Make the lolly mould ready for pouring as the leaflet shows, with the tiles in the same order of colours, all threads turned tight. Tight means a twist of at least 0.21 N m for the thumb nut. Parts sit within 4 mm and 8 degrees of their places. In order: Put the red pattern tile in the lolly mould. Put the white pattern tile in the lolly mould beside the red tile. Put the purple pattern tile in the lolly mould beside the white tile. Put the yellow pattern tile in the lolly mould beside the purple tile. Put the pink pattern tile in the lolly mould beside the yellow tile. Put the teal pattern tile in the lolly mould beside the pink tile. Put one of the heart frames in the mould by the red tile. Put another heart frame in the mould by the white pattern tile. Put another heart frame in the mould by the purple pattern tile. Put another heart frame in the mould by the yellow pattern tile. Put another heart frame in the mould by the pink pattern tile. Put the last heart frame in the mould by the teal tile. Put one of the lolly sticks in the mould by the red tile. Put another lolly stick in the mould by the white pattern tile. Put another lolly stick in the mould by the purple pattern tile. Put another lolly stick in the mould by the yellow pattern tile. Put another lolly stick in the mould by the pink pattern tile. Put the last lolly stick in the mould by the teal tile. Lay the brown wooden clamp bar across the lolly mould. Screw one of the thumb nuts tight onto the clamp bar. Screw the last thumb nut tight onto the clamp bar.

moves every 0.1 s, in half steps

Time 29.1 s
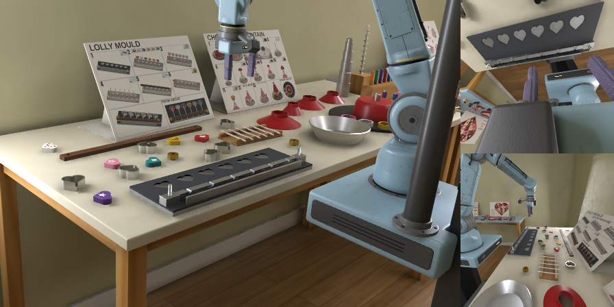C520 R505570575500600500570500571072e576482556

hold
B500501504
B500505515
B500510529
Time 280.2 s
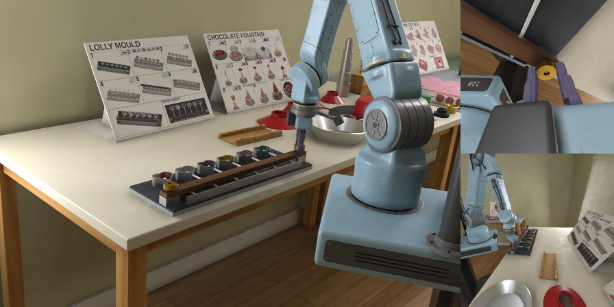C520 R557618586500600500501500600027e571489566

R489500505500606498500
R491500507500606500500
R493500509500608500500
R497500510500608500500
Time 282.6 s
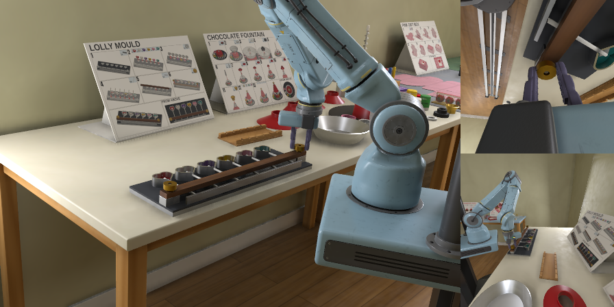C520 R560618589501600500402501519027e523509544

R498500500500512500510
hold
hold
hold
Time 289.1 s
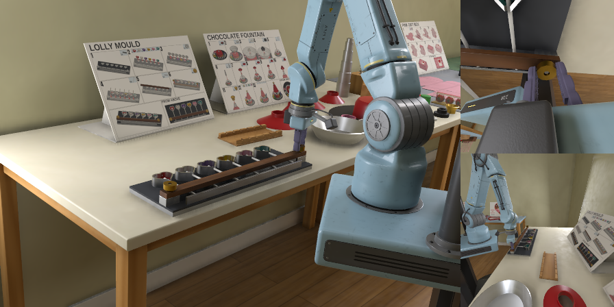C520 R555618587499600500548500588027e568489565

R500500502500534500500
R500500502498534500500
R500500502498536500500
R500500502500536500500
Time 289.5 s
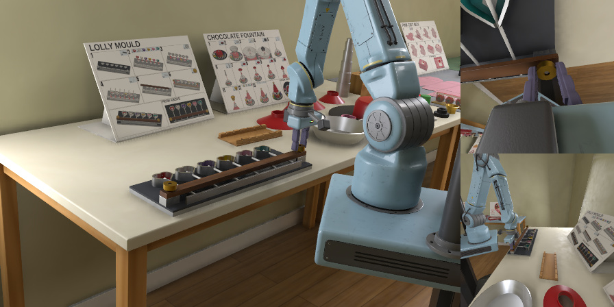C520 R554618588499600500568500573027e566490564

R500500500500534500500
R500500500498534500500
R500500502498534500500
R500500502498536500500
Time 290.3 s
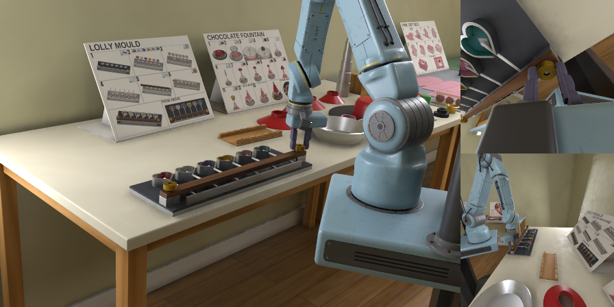C520 R553618589499600500597500523027e562490562

R501500506498578500500
R503500508498600500500e465508486
R505500509498606500500
R505500507498590500500
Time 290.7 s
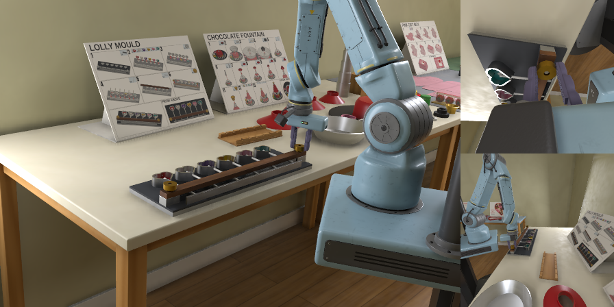C520 R554618592500600501591501459027e555492559

R504500502500560500500
R504500500500542500500
R502500500500536500500
R502500500500534500500
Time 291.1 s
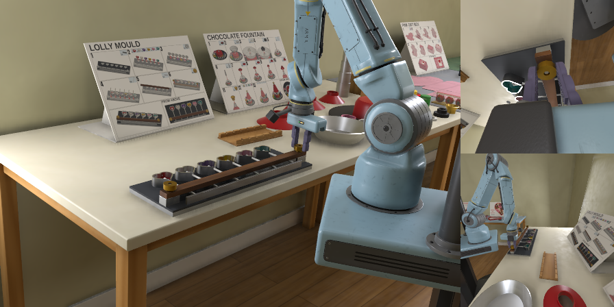C520 R555618593500600501566501425027e552493558

R502500500500534500500
R504500500500544500500
R506500501500562500500
R506500499500566502500
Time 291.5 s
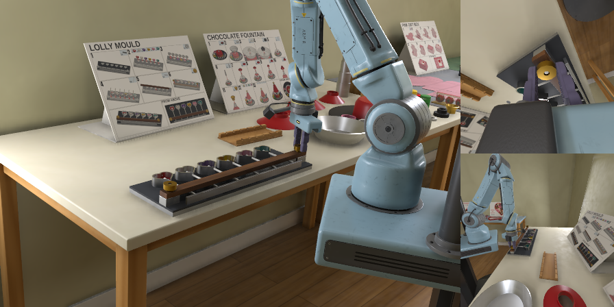C520 R556618593500600501532501405027e548494556

R504500498500554502500
R502500498500544500500
R502500498498540500500
R502500498498540500500
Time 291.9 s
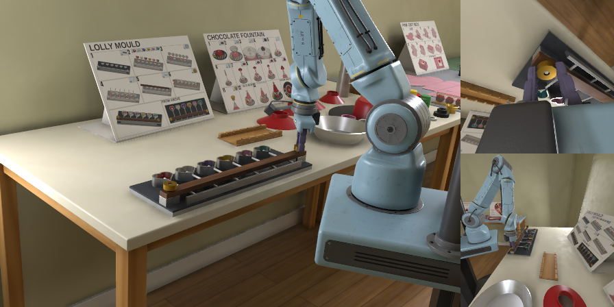C520 R557618593500600501502501400027e544496555

R502500498500540500500
R502500498500534500500
R500500498500524500500
R498500498500518500500
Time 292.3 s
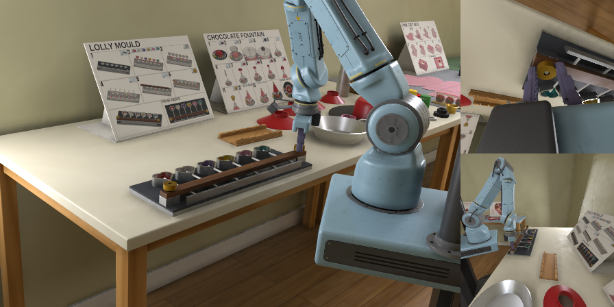C520 R558618593501600501475501403027e541497554

R500500500500492500500
hold
hold
R500500500
hold
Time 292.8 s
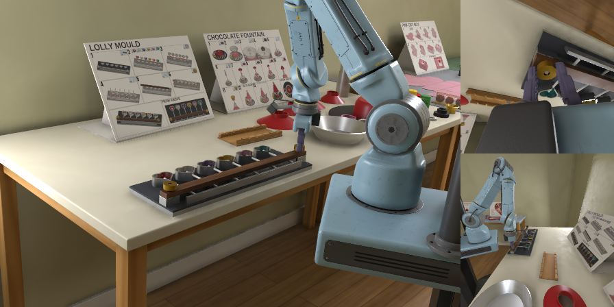C520 R558618593500600501480501402027e542497554

R500500500500506500500
R502500500500516500500
R502500498500526500500
R502500498500530500500
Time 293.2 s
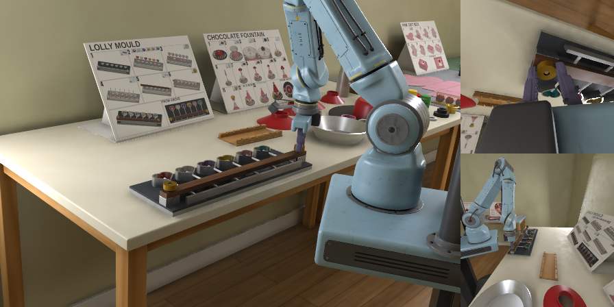C520 R558618593501600501469501405027e541497553

R502500498500526500500
hold
hold
R500500500500510500500
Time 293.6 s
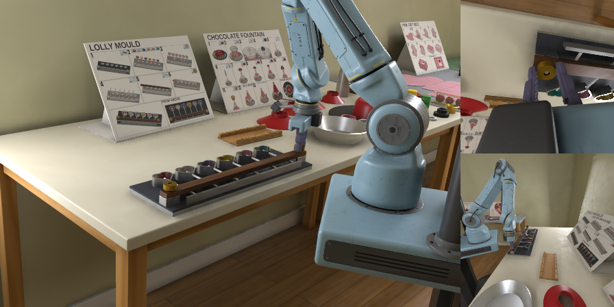C520 R559618593501600500459501409027e539498553

R502500500500516500500
hold
R500500500
hold
hold
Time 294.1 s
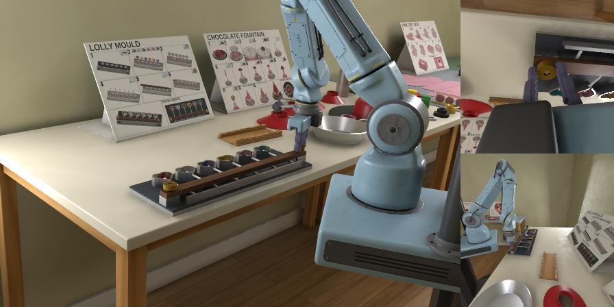C520 R559618593501600500454501411027e539499553

R500500500500504500510
R500500500500504500508
hold
R500500500500500500500
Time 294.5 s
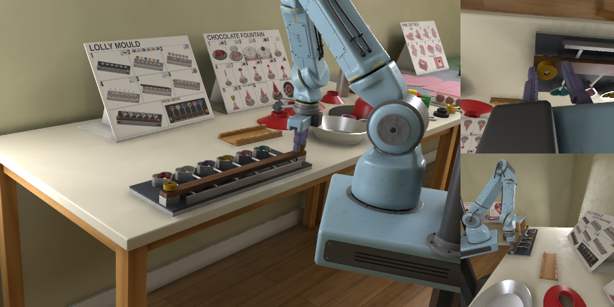C520 R559618593501600500453501412035e538499552

hold
hold
R502496502
R502488504
R502470502
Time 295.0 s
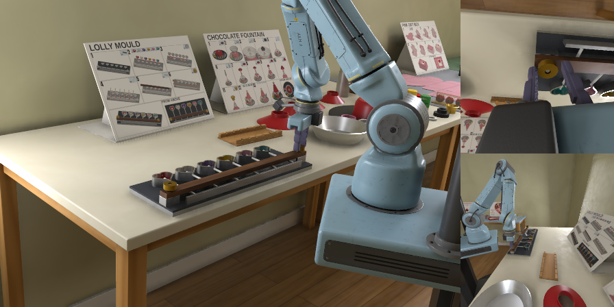C520 R559617593501600500453501412035e539498552

R502454500500500500515
R500436498
R500424498
R502424496
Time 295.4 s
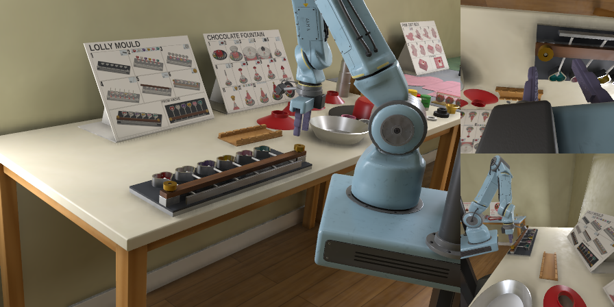C520 R559604593500600500453501412050e544491541

R502434496
R502452496
R502470496
R500488498
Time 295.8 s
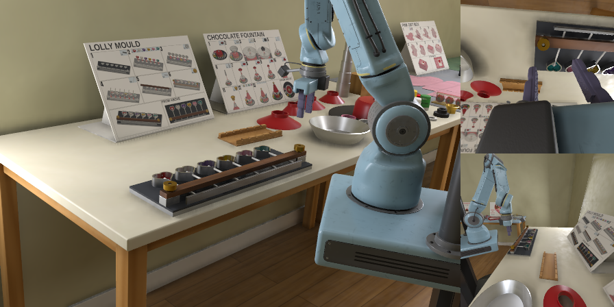C520 R560593592500600501453501412050e550486533

hold
hold
R500500500
hold
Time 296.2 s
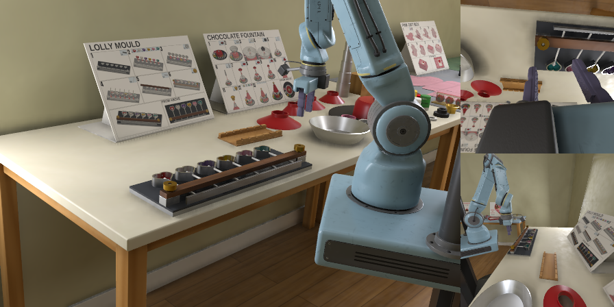C520 R560592592501600500453501412050e550486532

hold
hold
hold
hold
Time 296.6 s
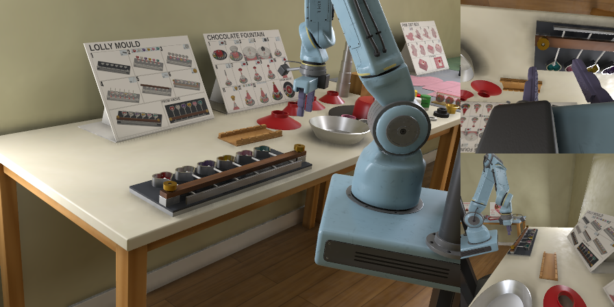C520 R560592592501600500453501412050e550486532

hold
hold
hold
hold
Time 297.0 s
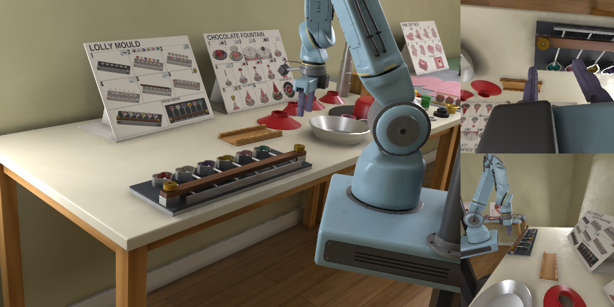C520 R560592592501600500453501412050e550486532

done
